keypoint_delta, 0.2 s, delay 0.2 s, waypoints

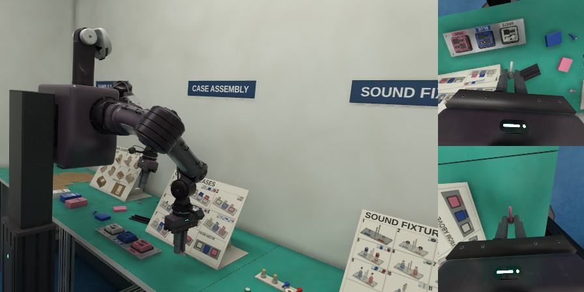R -94 467 952, 0 100 0, -65 0 -76, 14. L -312 353 1285, -18 98 -11, -56 0 83, 13. Base. Camera 550, 1 12 99, 100 -8 0

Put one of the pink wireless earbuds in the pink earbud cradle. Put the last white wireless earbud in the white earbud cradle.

R500500501497500496502500503 L445529439514501535469500532 B500500500
